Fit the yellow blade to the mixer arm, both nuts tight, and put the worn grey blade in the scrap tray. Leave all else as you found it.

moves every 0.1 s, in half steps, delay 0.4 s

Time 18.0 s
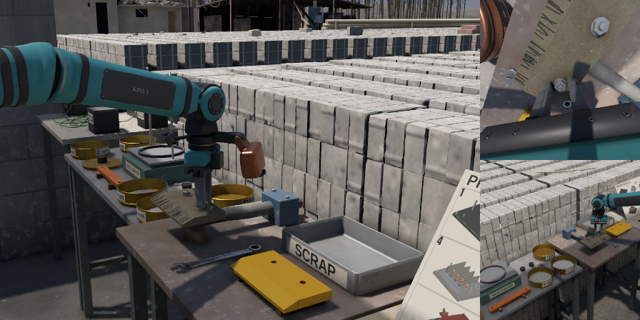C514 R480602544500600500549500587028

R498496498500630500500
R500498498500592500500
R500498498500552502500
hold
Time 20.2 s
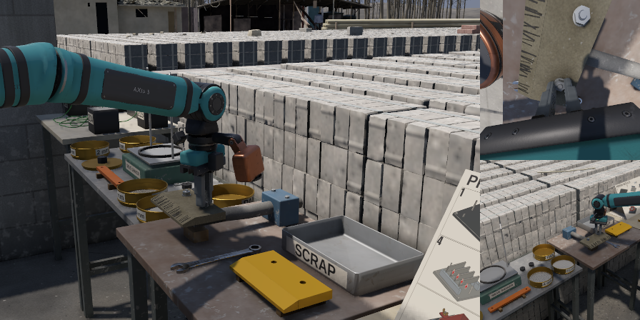C514 R480602544500600500527500596016

R498496496500348500500
R498496496500348500500
R498496496500348500500
R498496496500348502500
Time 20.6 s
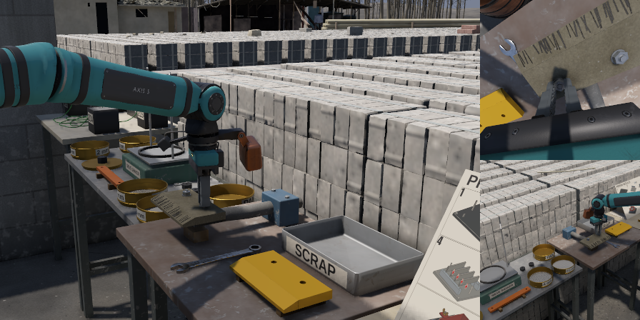C514 R480602544500600500447500585016

R498496496500348502500
R498496496500350502500
R498496496500350500500
R500496496500348500500
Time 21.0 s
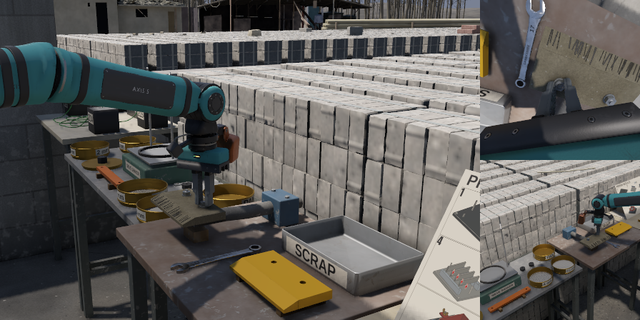C514 R480602544500600500404500529016

R500496496500348500500
R500496496500348500500
R500496496500348500500
R500496496498348500500
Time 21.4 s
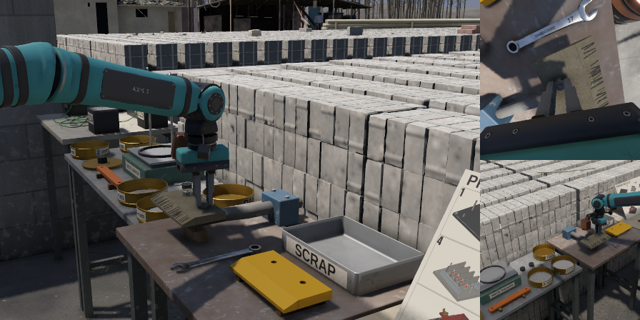C514 R480602544500600500419500441016

R500496496498348500500
R500496496500352500500
R500496496500374500500
R500496498500404500512
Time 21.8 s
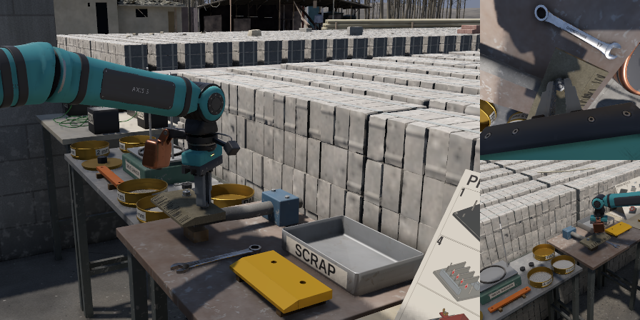C514 R480602544500600500478500402016

R500496498500442500500
R500496498500470500500
hold
R498498498500504500500
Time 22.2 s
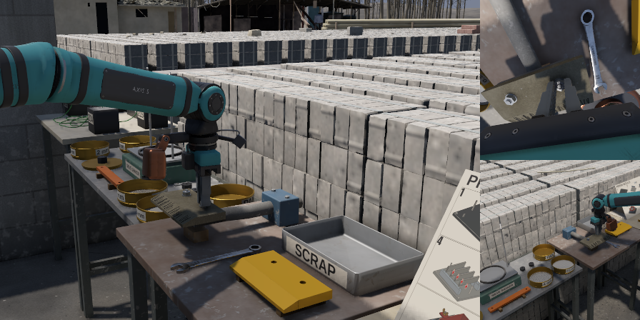C514 R480601544500600500548500412022

R498498498500546500500
R498498498500592500500
R500498496500630500500
R500496496500648500500
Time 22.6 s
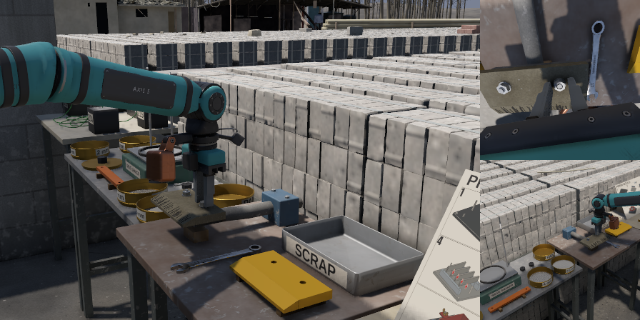C514 R480601544500600500559500419028

R500496496500654500500
R500496498500654500500
R500498498500654500500
R500498498500654500500
